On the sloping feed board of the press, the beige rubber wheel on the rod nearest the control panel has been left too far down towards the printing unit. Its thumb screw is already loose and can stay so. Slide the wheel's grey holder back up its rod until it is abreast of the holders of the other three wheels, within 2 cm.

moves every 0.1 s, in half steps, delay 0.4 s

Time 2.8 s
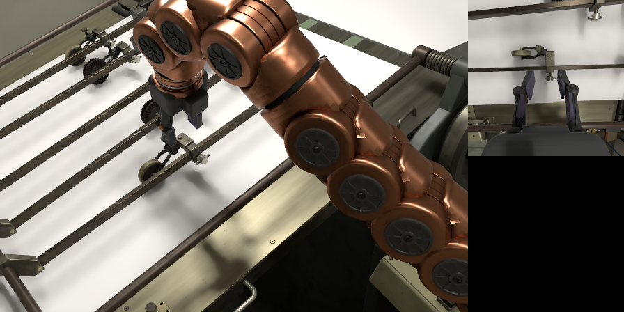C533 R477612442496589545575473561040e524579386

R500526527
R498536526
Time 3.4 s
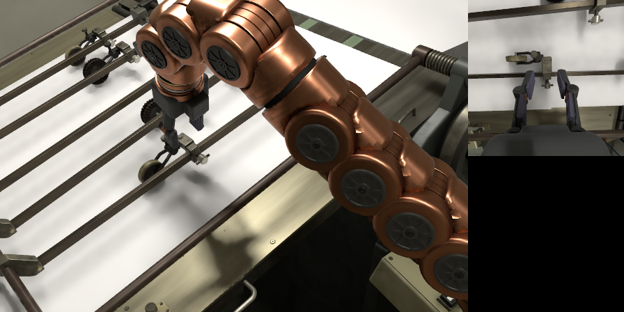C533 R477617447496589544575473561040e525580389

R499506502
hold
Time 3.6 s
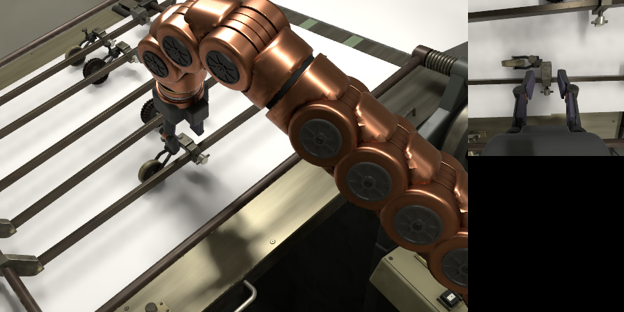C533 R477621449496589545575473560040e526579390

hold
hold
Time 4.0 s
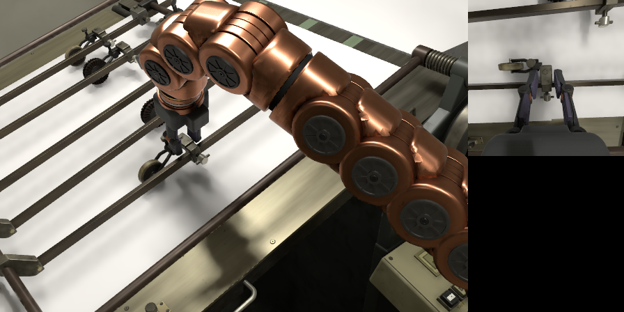C533 R477623450496589545575472560023e527578390

R506496505
R515494513
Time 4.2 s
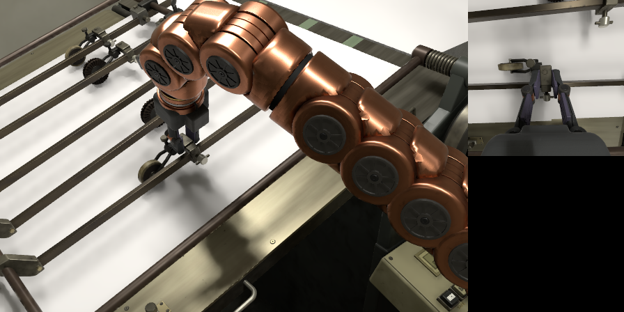C533 R477623450496589545575472560020e527578390

R531488525
R544484535
R555480543
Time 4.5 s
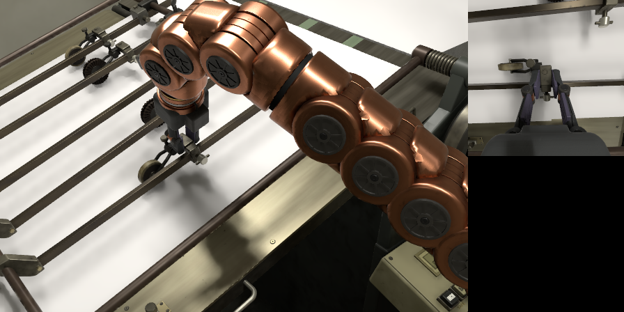C533 R477623450496589545575472560020e527578390

R560478547
R558478545
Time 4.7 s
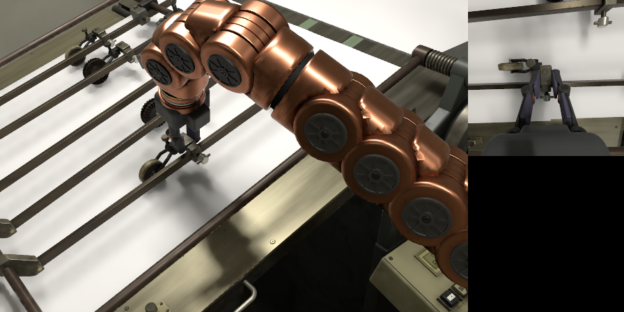C533 R478623451496589545575472561020e528577391

R552480541
R539484531
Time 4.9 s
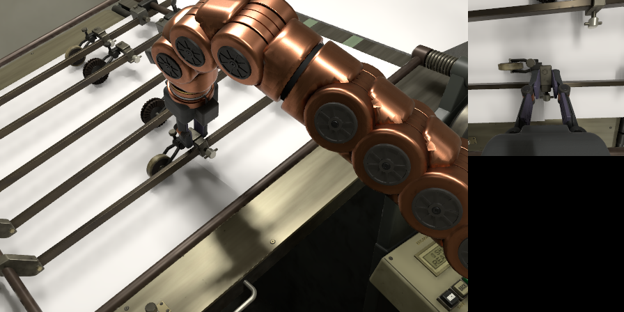C533 R482622454496589545574473561020e532575392

R527488520
R515494511
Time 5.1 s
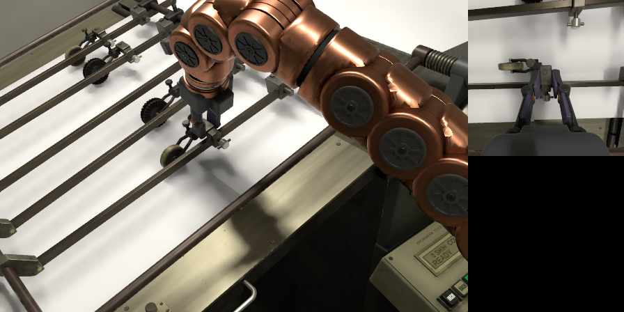C533 R487620459495589545574473561020e537572395

hold
hold
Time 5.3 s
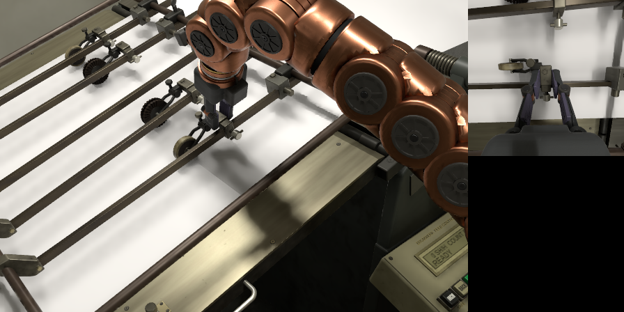C533 R492618463495589545574473561020e540569397

hold
R503498502500502500520
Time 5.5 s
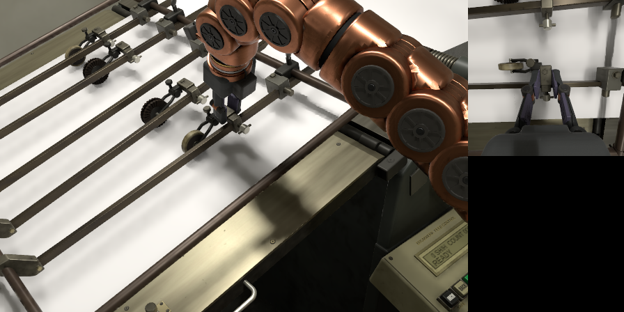C533 R495617465495589545574473561020e542569398

hold
hold
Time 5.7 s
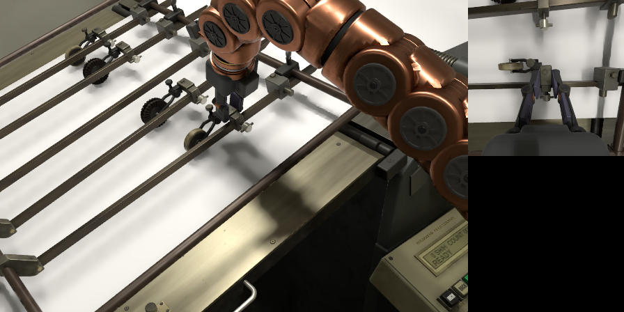C533 R496617465495589545574473561020e543569399

hold
hold
hold
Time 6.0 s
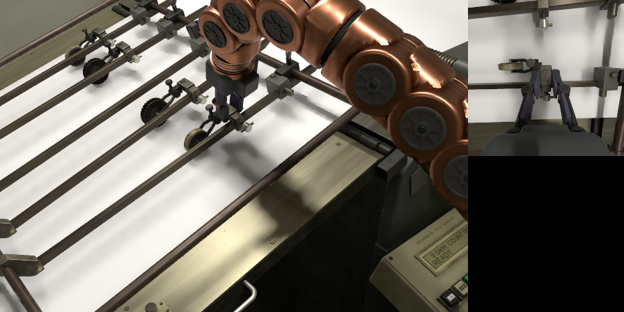C533 R496616465495589545575473561021e543569399

R499492494
R501478488502500501500
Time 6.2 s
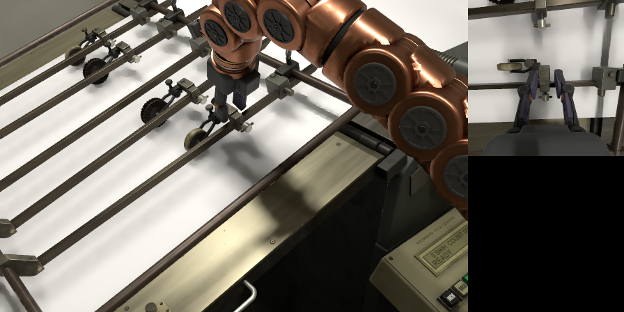C533 R496616466496589545575473560033e543569399

R503458475503500502500
R510436460505498504500
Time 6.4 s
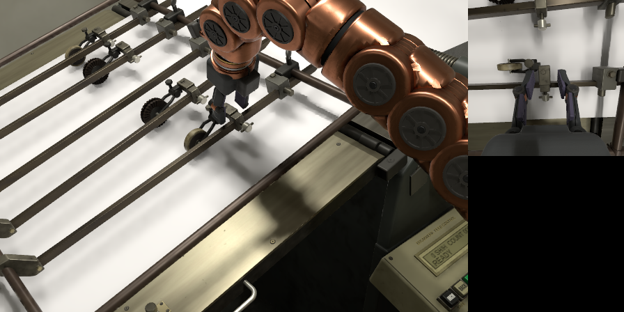C533 R496616466496589545575473560040e543569399

R513422448506498505500
R518416441506498505500
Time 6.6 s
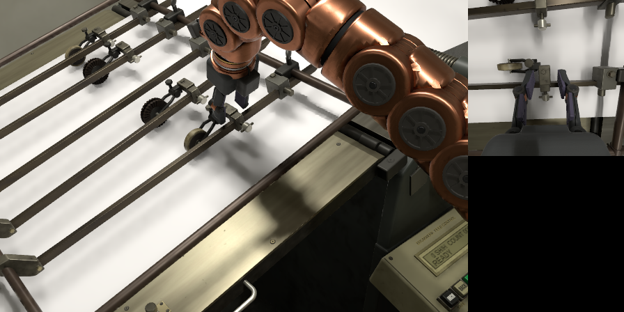C533 R496616465496589545575473560040e542568399

R516434447505498504500
R514454461503498502500
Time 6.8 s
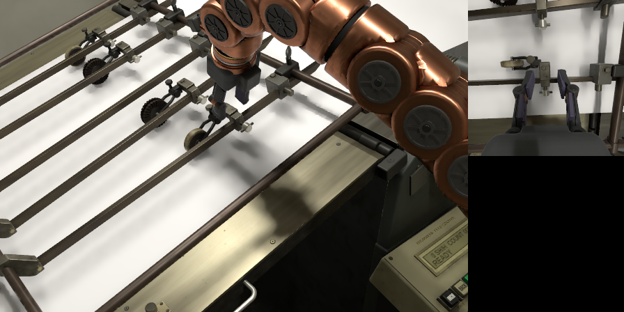C533 R496612463495588546575473560040e544566397

R511474478
hold
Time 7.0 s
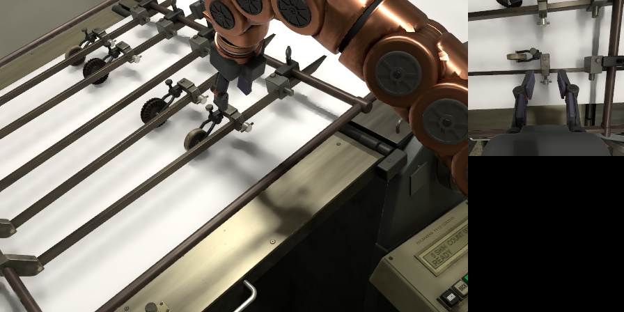C533 R498604458493587549575473560040e547561392

R498498499
hold
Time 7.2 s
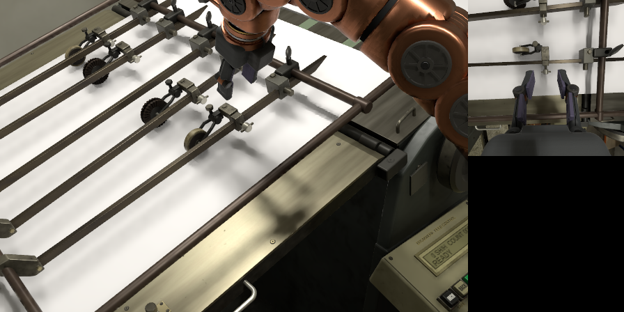C533 R500596452491586550575473560040e551556386

hold
hold
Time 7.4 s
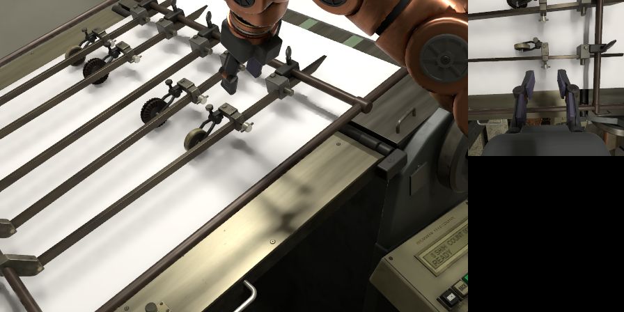C533 R501593449490585551575473560040e553553384

hold
hold
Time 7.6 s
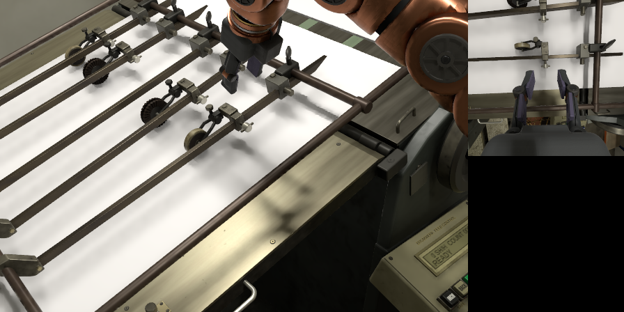C533 R501593449490586551575473560040e553553384

hold
hold
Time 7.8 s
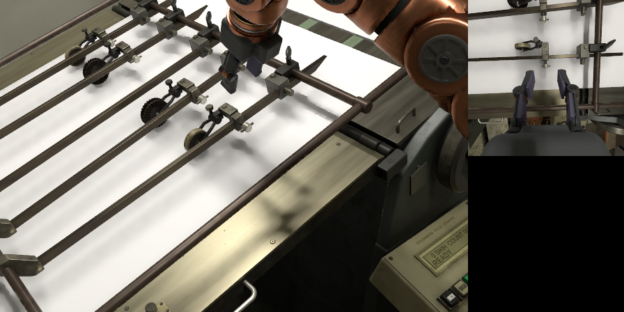C533 R501593449490586551575473560040e553554384

hold
hold
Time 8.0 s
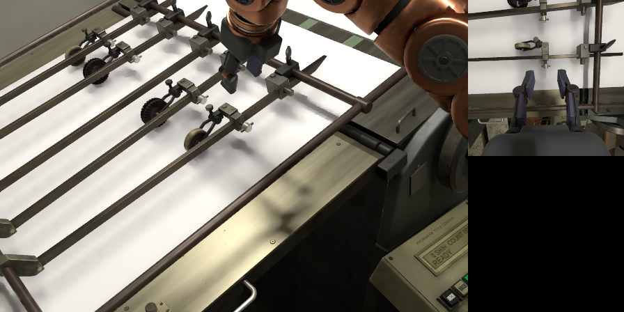C533 R501593449490586551575473560040e553554384

hold
hold
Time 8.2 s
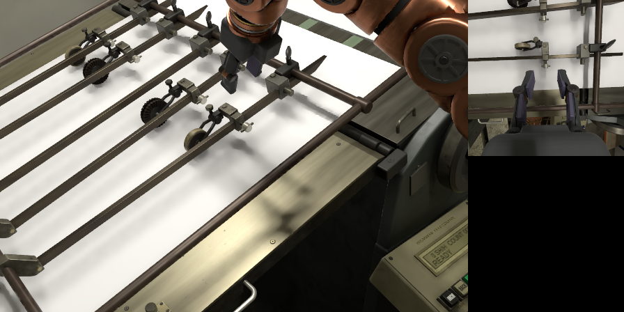C533 R501593449490586551575473560040e553554384

hold
hold
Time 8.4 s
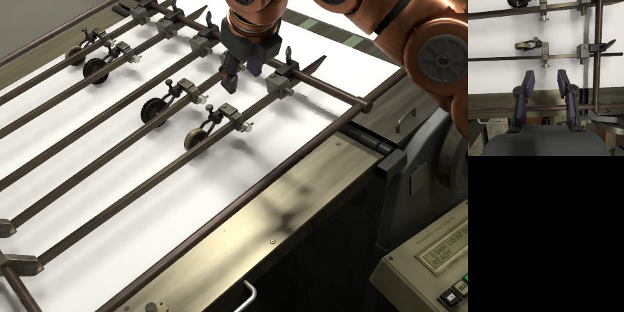C533 R501593449490586551575473560040e553554384

done
